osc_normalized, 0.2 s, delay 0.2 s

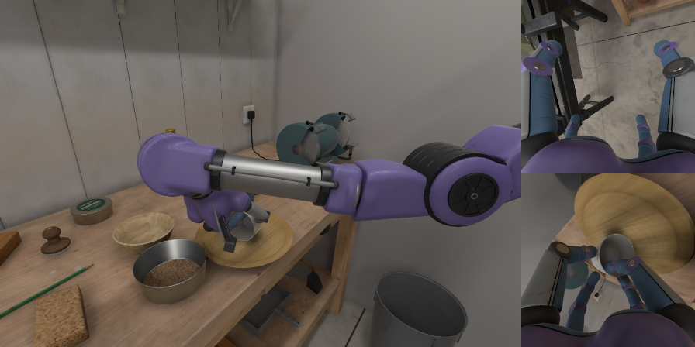R 696 -336 84, -23 -68 -69, 95 -32 0, 59, tips 0 -40 180, 0 0 170, 1 39 180, -37 0 179. L 467 413 332, 41 15 -90, 15 -98 -9, 195, tips 0 110 179, 110 0 179, 0 -110 179, -110 0 179. Camera 565 177 402, 16 -91 -38, -98 -18 1

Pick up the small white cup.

[0.000, 0.000, 0.000, 0.000, 0.000, 0.000, 0.20, 0.000, -0.087, -0.009, 0.086, -0.006, 0.039, -0.011, 0.082, 0.007, -0.049, 0.000, 0.000, 0.000, 0.000, 0.000, 0.000, 0.000, 0.000, -1.00, 0.000, 0.000, 0.000, 0.000, 0.000, 0.000, 0.000, 0.000, 0.000, 0.000, 0.000, 0.000]
